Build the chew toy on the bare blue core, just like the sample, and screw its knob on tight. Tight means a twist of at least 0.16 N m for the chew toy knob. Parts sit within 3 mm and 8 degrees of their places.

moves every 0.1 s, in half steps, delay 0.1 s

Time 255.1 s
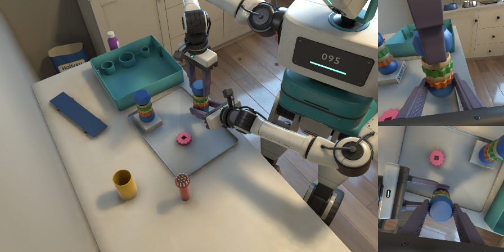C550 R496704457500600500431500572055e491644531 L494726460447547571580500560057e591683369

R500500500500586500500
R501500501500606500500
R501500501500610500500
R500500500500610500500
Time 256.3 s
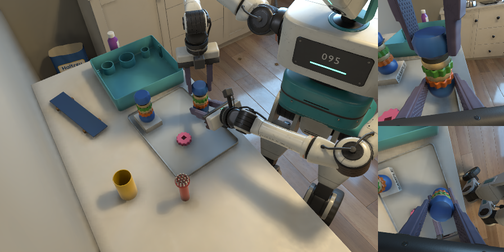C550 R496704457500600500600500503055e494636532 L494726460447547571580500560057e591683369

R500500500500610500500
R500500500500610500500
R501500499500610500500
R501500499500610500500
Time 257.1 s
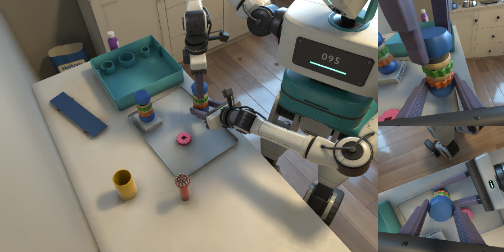C550 R496704457500600500504500400055e499624531 L494726460447547571580500560057e591683370

R500500500500608500500
R500500500500608500500
R500500500500610500500
R500500500500610500500
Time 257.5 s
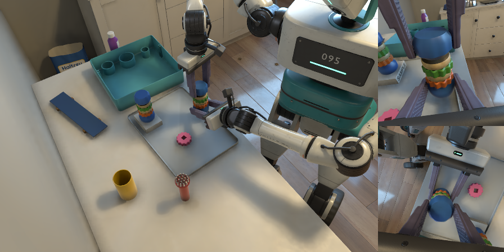C550 R496704457500600500422500437055e503614528 L494726460447547571580500560057e591683370

R500500500500602500500
R500500500501564501500
hold
hold
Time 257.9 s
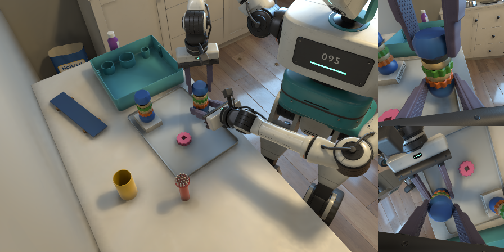C550 R496704457500600500400500491055e508605524 L494726460447547571580500560057e591683370

R500500500499500501500
hold
R500500500500500500500
hold
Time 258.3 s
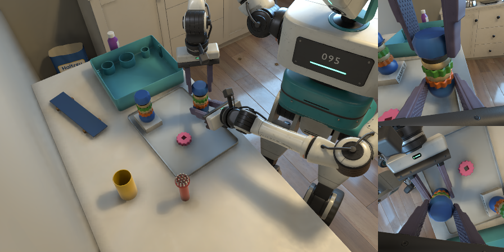C550 R496704457500600500400500492055e509605524 L494726460447547571580500560057e591683369

R500500500500500500511
hold
hold
hold
hold
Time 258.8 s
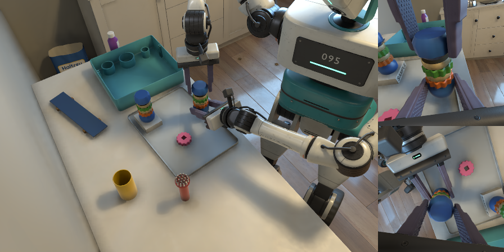C550 R496704457500600500400500492066e509605523 L494726460447547571580500560057e591683369

hold
R500500500500492500500
R500500500500458500500
R500500500500420500500
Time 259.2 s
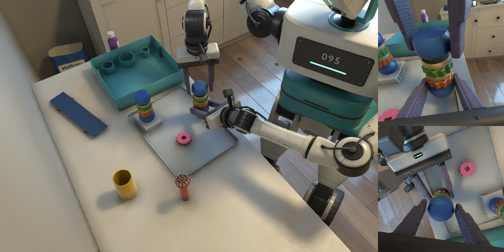C550 R496704457500600500401500485066e508605524 L494726460447547571580500560057e591683369

R500500500500402500500
R500500500500398500500
R500500500500398500500
R500500500500398500500
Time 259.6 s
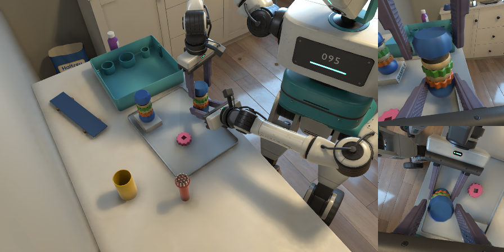C550 R496704457500600500436500423066e503614528 L494726460447547571580500560057e591683369

R501500501500398500500
R500500500500398500500
R500500500500398500500
R500500500500400500500
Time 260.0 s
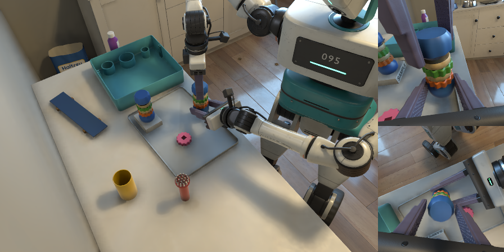C550 R496704457500600500508500400066e499623531 L494726460447547571580500560057e591683369

R500500500500400500500
R500500500500398500500
R500500500500398500500
R500500500500398500500
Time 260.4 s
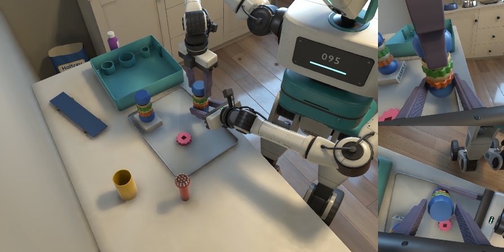C550 R496704457501600500575500434066e495631531 L494726460447547571580500560057e591683369

R501500501500398500500
R501500501500398500500
R500500500500398500500
R500500500500400500500
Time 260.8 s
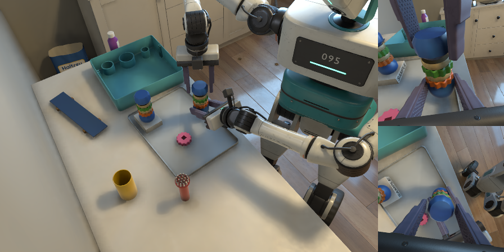C550 R496704457500600500600500506066e494636532 L494726460447547571580500560057e591683369

R500500500500400500500
R500500500500398500500
R500500500500398500500
R500500500500398500500
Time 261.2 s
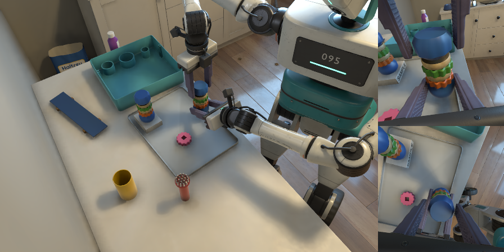C550 R496704457500600500575500567066e492640532 L494726460447547571580500560057e591683369

R501500501500398500500
R500498500500398500500
R500500500500398500500
R500500500500406500500
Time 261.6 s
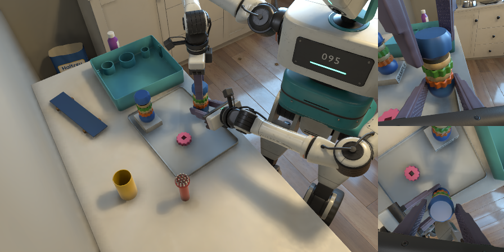C550 R496704457500600500497500600066e492642532 L494726460447547571580500560057e591683369

R501500501501442501500
R500500500501480501500
R500500500
R500500500500500500478
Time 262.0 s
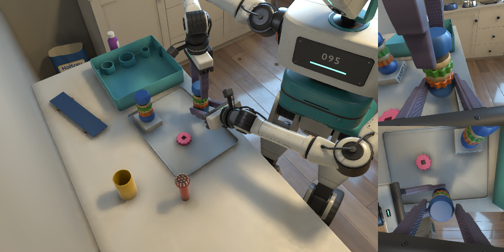C550 R496704457500600500462500593066e491643531 L494726460447547571580500560057e591683369

hold
hold
hold
hold
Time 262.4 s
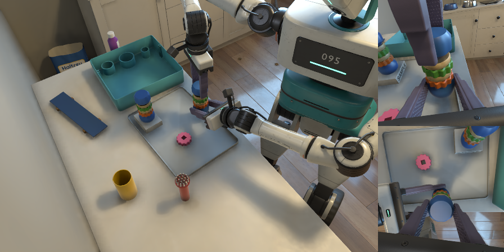C550 R496704457500600500462500593055e491643531 L494726460447547571580500560057e591683369

hold
R500500500500508500500
R500500500500546500500
R500500500500588500500
R500500500500606500500
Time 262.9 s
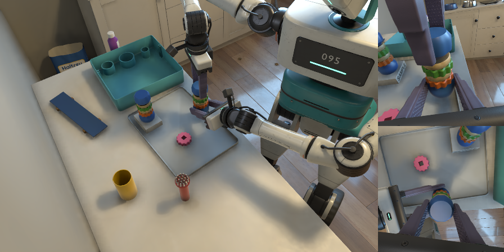C550 R496704457500600500469500595055e491643531 L494726460447547571580500560057e591683369

R500500500500610500500
R500500500500610500500
R500500500500610500500
R500500500500610500500
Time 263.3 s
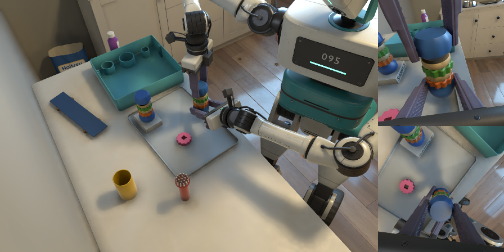C550 R496704457500600500555500584055e492641531 L494726460447547571580500560057e591683370

R500500500499610501500
R500500500500608500500
R500500500500608500500
R500500500500610500500
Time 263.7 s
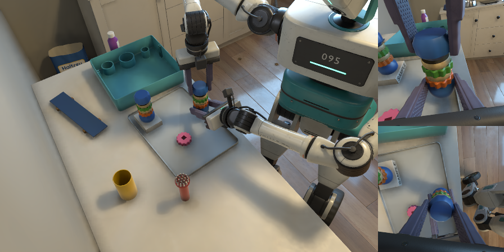C550 R496704457500600500599500517055e493637532 L494726460447547571580500560057e591683369

R500500500500610500500
R500500500500610500500e508480500
R500500500500610500500
R500500500500610500500
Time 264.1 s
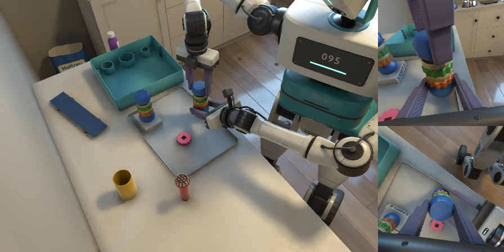C550 R496704457500600500579500438055e495632532 L494726460447547571580500560057e591683369

R501500501500610500500
R501500501501610501500
R500500500500608500500
R500500500500608500500
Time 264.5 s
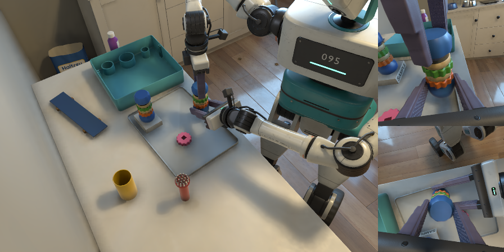C550 R496704457500600500507500400055e498625531 L494726460447547571580500560057e591683369

R500500500500610500500
R500500500500610500500
R500500500500610500500
R500500500500610500500
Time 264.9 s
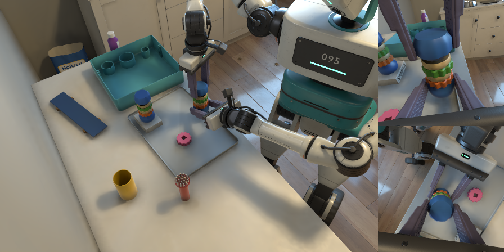C550 R496705457500600500432500427055e503616529 L494726460447547571580500560057e591683369

R500500500500602500500
R500500500500564500500
hold
R500500500
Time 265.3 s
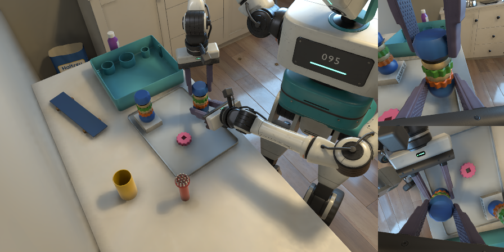C550 R496705457500600500401500487055e508607525 L494726460447547571580500560057e591683369

hold
R501500499500500500511
hold
R500500500
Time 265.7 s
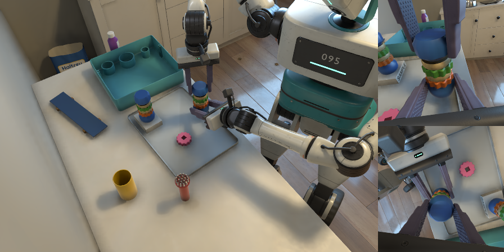C550 R496705457500600500401500488055e508607524 L494726460447547571580500560057e591683369

hold
hold
hold
R500500500500492500500
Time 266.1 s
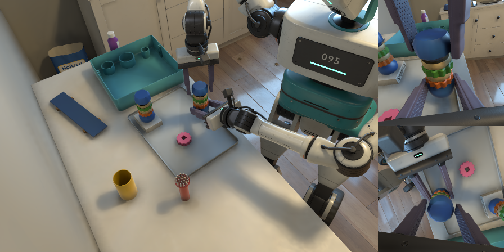C550 R496705457500600500401500488066e508607524 L494726460447547571580500560057e591683369

R500500500500454500500e483526511
R500500500500414500500
R500500500500396500500
R501500501500394500500
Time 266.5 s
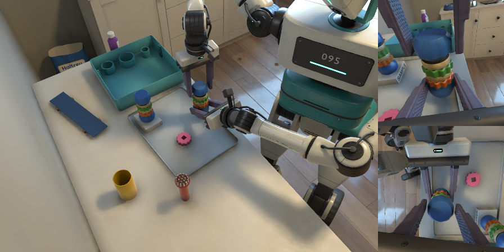C550 R496705457500600500415500447066e505612527 L494726460447547571580500560057e591683369

R500500500500394500500
R500500500501394501500
R500500500501392501500
R500500500500392500500
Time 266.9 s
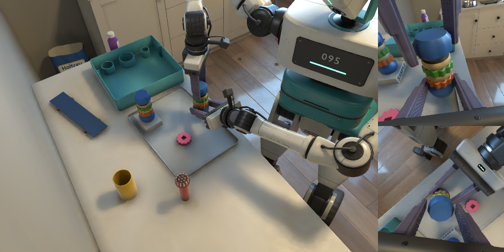C550 R496705457500600500479500402066e500621530 L494726460447547571580500560057e591683369

R501500501500394500500
R500500500500394500500
R500500500500392500500
R500500500500392500500
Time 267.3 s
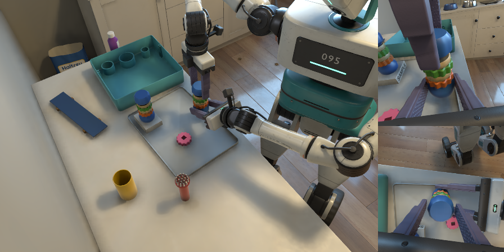C550 R496705457500600500557500418066e496629531 L494726460447547571580500560057e591683369

R500500500500394500500
R500500500500394500500
R501500501500392500500
R501500501500392500500
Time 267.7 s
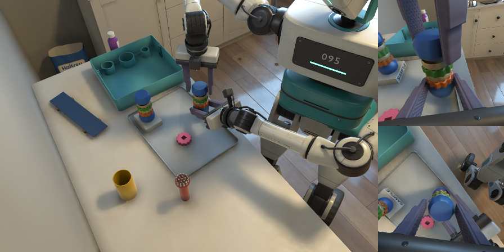C550 R496705457500600500599500485066e494635532 L494726460447547571580500560057e591683369

R500500500501394501500
R499500499500394500500
R500500500500392500500
R501500501500392500500
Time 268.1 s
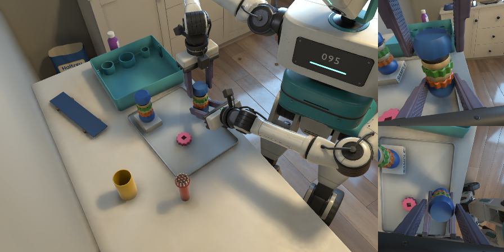C550 R496705457500600500579500561066e493639532 L494726460447547571580500560057e591683369

R501500501500392500500
R500500500500392500500
R500500500501394501500
R500500500501402501500
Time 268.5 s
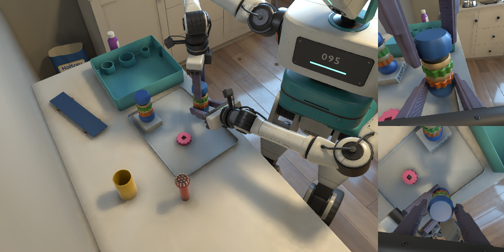C550 R496705457500600499509501600066e492641532 L494726460447547571580500560057e591683369

R500500500501438499500
R500500500500478500500
hold
R500498500500500500494
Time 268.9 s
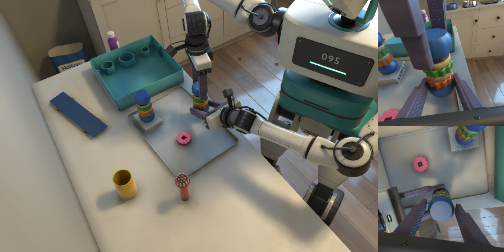C550 R496705457500600500472500596066e492643532 L494726460447547571580500560057e591683369

hold
R500500500
hold
R500500500500500500494
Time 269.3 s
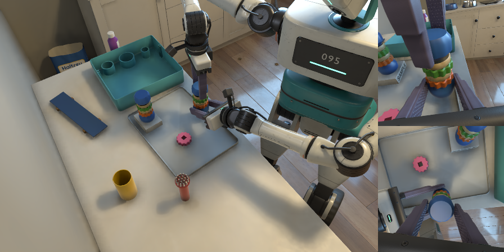C550 R496705457500600500472500596060e492643532 L494726460447547571580500560057e591683369

hold
R500500500500500500494
hold
R500500500500508500500
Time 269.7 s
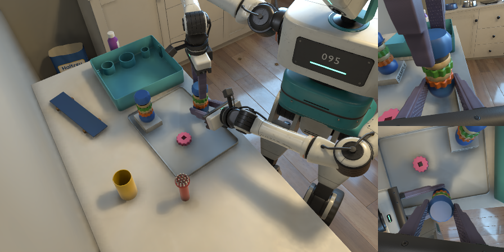C550 R496705457500600500472500596056e492643532 L494726460447547571580500560057e591683369

R500500500501544501500
R500500500501582501500
R500500500500600500500
R500500500500604500500
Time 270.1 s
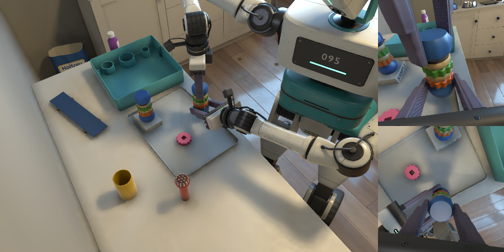C550 R496705457500600500513500599055e491643531 L494726460447547571580500560057e591684369

R500500500500604500500
R500502500500604500500
R501500501500604500500
R501500501500604500500
